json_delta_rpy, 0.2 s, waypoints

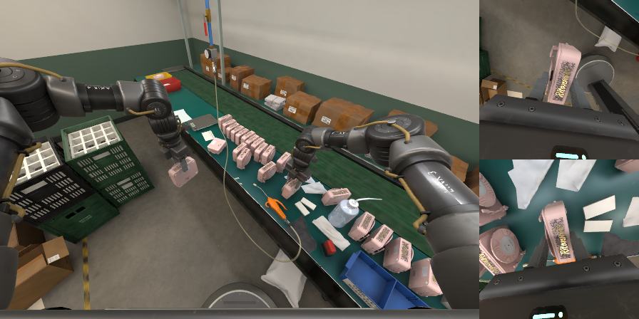R 602 -266 90, 0 -1 -100, -78 -63 0, 41. L 562 236 265, 0 0 -100, -61 -79 0, 41. Base. Head 0 46. Camera 132 0 744, 70 0 -72, 0 -100 0

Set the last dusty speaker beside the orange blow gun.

{"right": {"position": {"x": 0.2, "y": 0.0, "z": -5.2}, "rotation": {"roll": 0.0, "pitch": -0.2, "yaw": 0.0}, "grip": 0.32}, "left": {"position": {"x": -0.4, "y": 0.1, "z": 0.6}, "grip": 0.32}}
